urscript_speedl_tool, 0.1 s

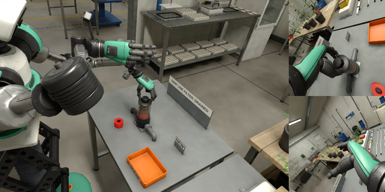R 17 313 712, 77 14 63, 64 -15 -75, 96, tips 15 -12 123, 21 106 124, 4 106 125, -13 107 122, -28 104 102. L 62 703 897, -1 100 0, -95 -1 32, 45, tips 15 -17 124, 24 -77 125, 6 -77 125, -10 -40 65, -21 -39 58. Base. Camera 910, 5 61 79, 100 -8 0

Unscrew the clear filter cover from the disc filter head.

speedl(in_tool([0.000, 0.000, 0.000, 0.00, 0.00, 0.00]), a=5) # right
rq_move(0) # right
set_thumb([0.000, 0.000, 0.000]) # right
set_index([0.000, 0.000, 0.000]) # right
set_middle([0.000, 0.000, 0.000]) # right
set_ring([0.000, 0.000, 0.000]) # right
set_little([0.000, 0.000, 0.000]) # right
speedl(in_tool([0.001, -0.003, 0.000, -0.01, -0.01, 2.09]), a=5) # left
rq_move(137) # left
set_thumb([0.000, 0.000, 0.000]) # left
set_index([0.000, 0.000, 0.000]) # left
set_middle([0.000, 0.000, 0.000]) # left
set_ring([0.000, 0.000, 0.000]) # left
set_little([0.000, 0.000, 0.000]) # left
set_base([0.000, 0.000, 0.00])
